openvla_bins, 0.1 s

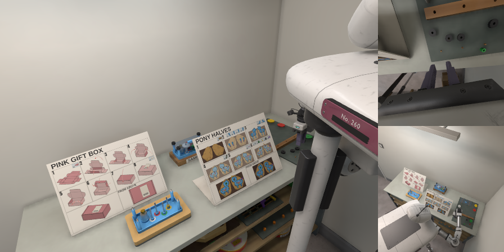R 566 81 1066, 9 89 46, 80 -34 50, 25. Base. Camera 730, -9 -88 -46

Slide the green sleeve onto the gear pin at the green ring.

145 124 138 130 137 132 59 128 128 128
